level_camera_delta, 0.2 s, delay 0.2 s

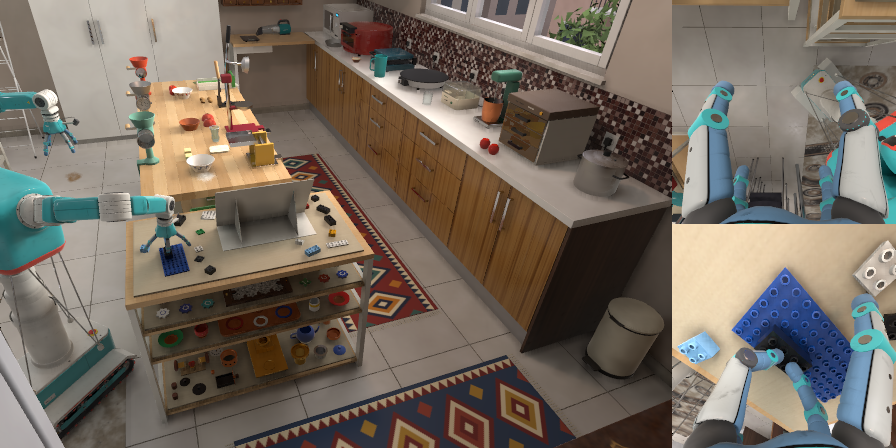R -653 1151 1478, -8 100 -4, 42 0 -91, 8, tips 0 -10 122, 86 0 115, 0 12 122, -86 0 115. L -1180 876 1829, 0 100 0, 91 0 -41, 126, tips 0 73 123, 73 0 123, 0 -73 123, -73 0 123. Base. Camera 1202, 2 56 83, 100 -4 0

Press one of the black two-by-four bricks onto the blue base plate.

R500514499500500500492t500503499i498500502m500495498r502500502 L501500500500500500500
